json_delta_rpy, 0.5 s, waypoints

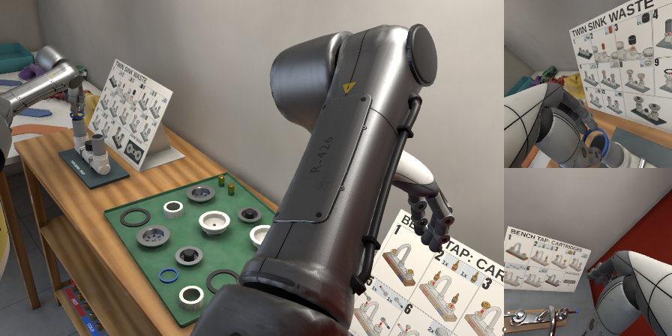R 668 -140 489, 0 0 -100, 100 0 0, 104, tips 9 -10 133, 25 112 135, 7 113 135, -11 113 131. L 69 942 185, 0 1 -100, -6 -100 -1, 28, tips 15 -27 135, 26 -69 136, 7 -74 136, -11 -46 61. Base. Camera 432 -558 843, 14 85 -51, 99 -14 5

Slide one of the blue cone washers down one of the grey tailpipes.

{"right": {"position": {"x": -0.1, "y": 0.2, "z": 0.1}, "rotation": {"roll": 0.1, "pitch": -0.1, "yaw": 0.0}}, "left": {"position": {"x": -0.4, "y": 0.5, "z": -11.1}, "rotation": {"roll": 0.0, "pitch": 0.0, "yaw": -0.1}, "grip": 0.13, "thumb": {"thumb_x": 0.9, "thumb_y": -13.6, "thumb_z": -2.7}, "index": {"index_x": -1.2, "index_y": 6.5, "index_z": -1.6}, "middle": {"middle_x": -0.1, "middle_y": 4.5, "middle_z": -1.5}, "ring": {"ring_x": 0.0, "ring_y": 0.0, "ring_z": -0.1}}}
